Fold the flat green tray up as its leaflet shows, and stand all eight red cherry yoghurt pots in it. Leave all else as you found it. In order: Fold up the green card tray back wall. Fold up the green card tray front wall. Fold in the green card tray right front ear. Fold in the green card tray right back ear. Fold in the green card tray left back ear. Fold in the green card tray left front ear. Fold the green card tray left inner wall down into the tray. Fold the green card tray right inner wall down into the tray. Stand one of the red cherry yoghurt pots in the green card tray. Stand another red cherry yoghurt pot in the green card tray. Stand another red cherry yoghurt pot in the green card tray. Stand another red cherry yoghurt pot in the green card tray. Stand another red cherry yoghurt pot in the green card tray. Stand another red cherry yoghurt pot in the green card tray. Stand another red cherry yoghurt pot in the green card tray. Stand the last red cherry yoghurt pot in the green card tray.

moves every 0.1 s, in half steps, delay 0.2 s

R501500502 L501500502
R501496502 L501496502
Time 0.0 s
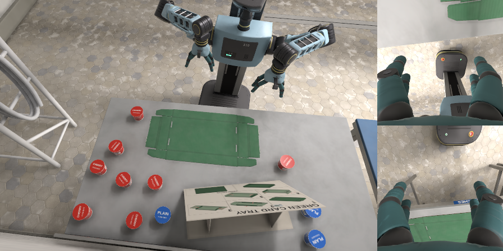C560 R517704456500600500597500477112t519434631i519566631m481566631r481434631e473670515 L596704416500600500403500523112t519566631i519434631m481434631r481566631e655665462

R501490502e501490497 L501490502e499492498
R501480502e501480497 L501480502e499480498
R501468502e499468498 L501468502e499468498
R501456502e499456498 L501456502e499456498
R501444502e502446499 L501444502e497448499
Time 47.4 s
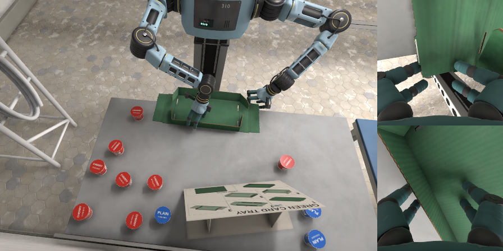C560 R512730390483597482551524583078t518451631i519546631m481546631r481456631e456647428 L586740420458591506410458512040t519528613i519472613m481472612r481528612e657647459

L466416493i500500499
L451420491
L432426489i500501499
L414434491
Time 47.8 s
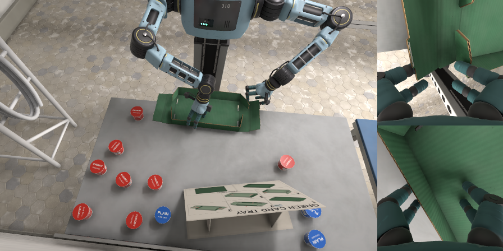C560 R512730390483597482551525583078t518451631i519546631m481545631r481456631e456647428 L582729419458591506410458512042t519528613i519471613m481472612r481528612e657646461

L402442492i500502498
L393458498
L400470500e453488412
L462482494
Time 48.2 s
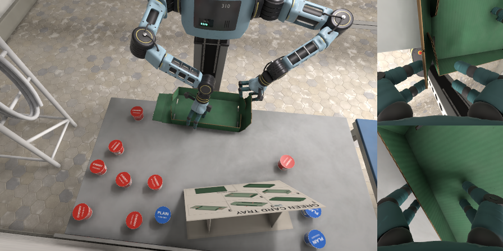C560 R511730390483597482551525583079t518451631i519546631m481545631r481456631e456647428 L570719417458591506410458512041t519528613i519471613m481472612r481528612e655645454

L540490487
L604498480499500506500
L635506480501500512500
L645516481502500518500
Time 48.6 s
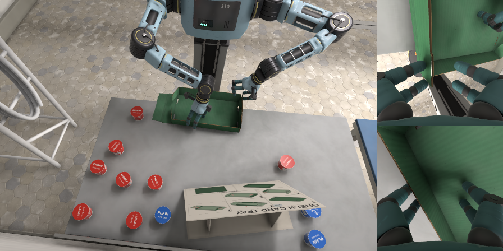C560 R511730390483597482551524583079t518451631i519546631m481545631r481456631e456647428 L563716416458591506410458512040t519528613i519472612m481472613r481528612e651643447

L642530482503500522500
L626550486503500522500i500499501
L602568487502500520500
L562578494503500514500
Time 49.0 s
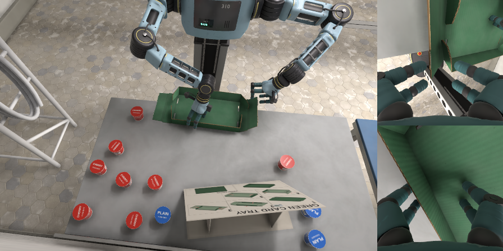C560 R512730390483597482551525583078t518451631i519546631m481545631r481456631e456647428 L587718413449586507415449512039t519528613i519473612m481472613r481528612e658644464

L522574499t500504503i500496503m500496503r500504503
L487548505
L464516506500500498500t500507506i500492506m500492506r500508506
L456484504498500492500t500506505
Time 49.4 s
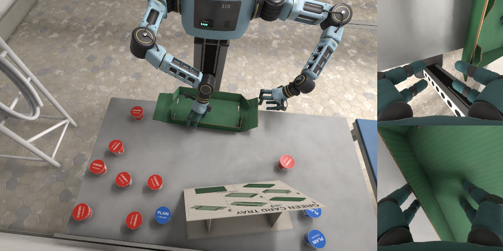C560 R512730390483597482551525583078t518451631i519546631m481546631r481456631e456647428 L596730412443581509419442511044t519530614i519470614m481470614r481530614e659646466

L452462498497500486500t500506503
L447450481496500480500t500504501
L437446465495500479500t500502501
L427452449497500478500e471486416
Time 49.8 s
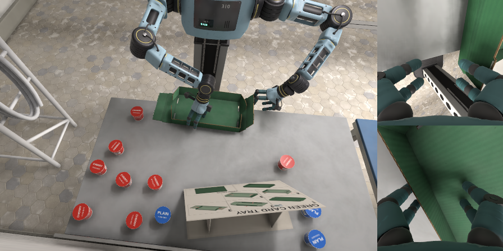C560 R512730390483597482551524583078t518451631i519546631m481546631r481456631e456647428 L590728412446584508417445511057t519537619i519463619m481463619r481536619e658646463

L418460439498500480500e457484399
L413474442498500484500e450482397
L411490452t500500499e448488407
L420508471t500500499e452496425
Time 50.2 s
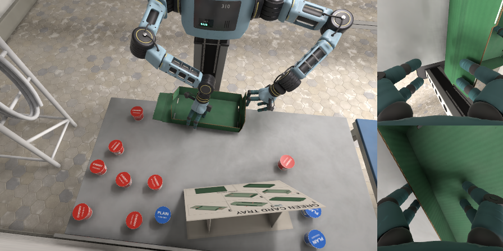C560 R512730390483597482551525583078t518451631i519546631m481546631r481456631e456647428 L579721404456589507411455512059t519538620i519463619m481463619r481537619e655644453

L432520489
L449528499
L464528504
L479522505r500503501
